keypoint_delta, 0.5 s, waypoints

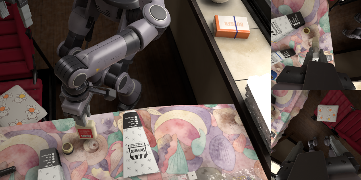R -377 580 706, 0 99 -11, -87 6 49, 94. L -144 699 406, -1 100 -1, 28 1 96, 23. Camera 833, 1 81 59, 100 -1 0

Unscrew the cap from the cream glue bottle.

R544559532544450454519479353 L496459538505500470493501533
